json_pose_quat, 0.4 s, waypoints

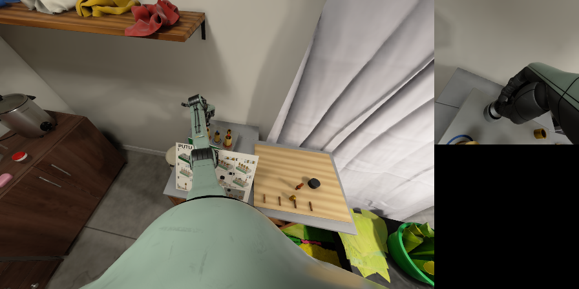R 858 37 932, 0 0 -100, 86 -51 0, 0, tips 19 46 148, 31 68 150, 8 63 149, -13 51 68. Base. Camera 104 28 1648, 60 -6 -80, -7 -100 2
{"arm": {"position": [0.858, 0.037, 0.932], "rotation": [0.000, -0.869, -0.495, 0.000], "gripper": 0.000, "thumb": [0.019, 0.046, 0.148], "index": [0.031, 0.068, 0.150], "middle": [0.008, 0.063, 0.149], "ring": [-0.013, 0.051, 0.068]}, "base": [0.000, 0.000, 0.000]}

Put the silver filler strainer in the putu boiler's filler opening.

{"arm": {"position": [0.857, 0.035, 0.918], "thumb": [0.021, 0.052, 0.146], "index": [0.030, 0.062, 0.148], "ring": [-0.013, 0.052, 0.067]}}
